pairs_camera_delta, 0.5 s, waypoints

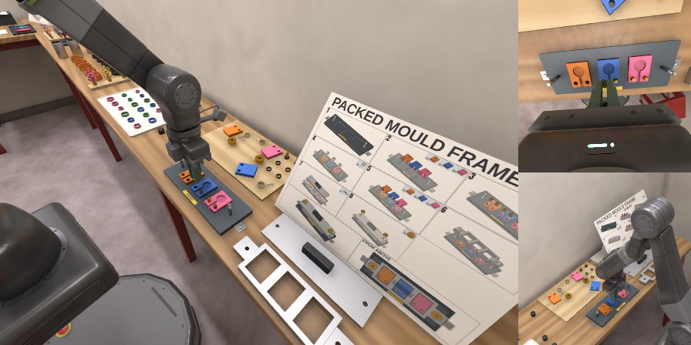R -161 6 591, -2 72 69, 68 52 -52, 8. Camera 482, 2 -72 -69

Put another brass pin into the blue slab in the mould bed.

position x=-6 y=+10 z=+7 rotation rx=+0.3 ry=-0.1 rz=+0.1 grip=-8
